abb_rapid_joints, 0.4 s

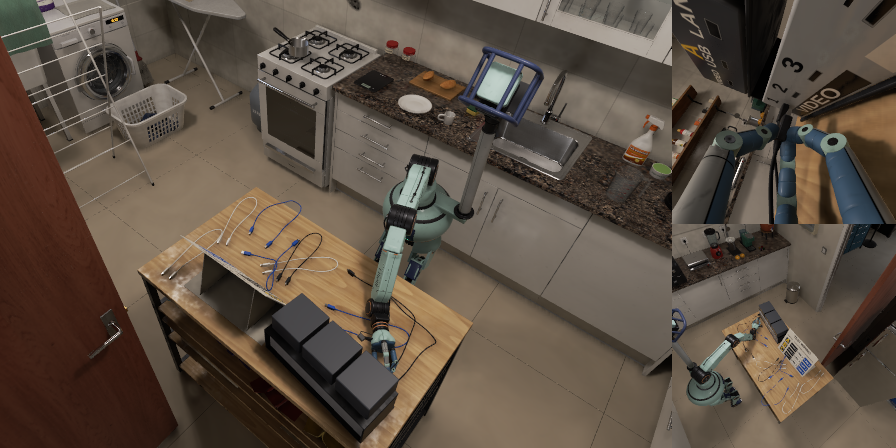R joints -18 71 67 150 56 21, 736 368 57, 73 68 -3, -9 6 -99, 5, tips 0 -15 147, 8 6 145, -3 7 143. Torso joints 291. Base. Camera 1502 632 1574, -57 -40 -72, -62 78 6
MoveAbsJ [-18.3,70.9,66.9,149.5,55.7,21.2], vmax, fine, tool0;
g_MoveTo 5.4;
Set_thumb [0.0,-14.6,146.8];
Set_index [7.5,5.9,144.8];
Set_middle [-3.3,7.3,142.9];
Set_torso [290.8];
Set_base [0.0,0.0,0.0];

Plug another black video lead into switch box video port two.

MoveAbsJ [-16.9,74.7,58.2,143.4,52.8,27.0], vmax, fine, tool0;
g_MoveTo 0.0;
Set_thumb [0.0,4.8,136.6];
Set_index [-10.5,-6.1,130.8];
Set_middle [9.7,-5.8,131.9];
Set_base [0.1,0.0,0.0];
